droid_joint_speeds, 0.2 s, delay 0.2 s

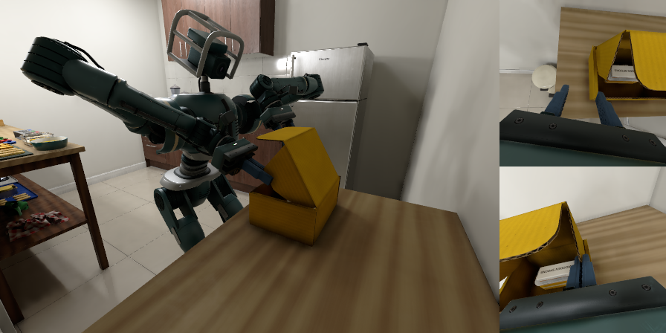R joints -31 126 26 140 -159 52 111, 488 -223 127, 92 10 -39, 11 -99 -1, 2. L joints 113 20 -87 120 -103 94 94, 416 14 151, 62 -1 -79, -7 -100 -5, 51. Torso joints 281. Base. Camera 745 -599 313, -60 73 -33, 77 64 0

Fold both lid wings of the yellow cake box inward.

[0.00, 0.00, 0.00, 0.00, 0.00, 0.00, 0.00, 1.00, 0.00, 0.12, 0.28, -0.47, 0.52, -0.04, -1.10, 0.17, 0.000, 0.000, 0.000, 0.00]
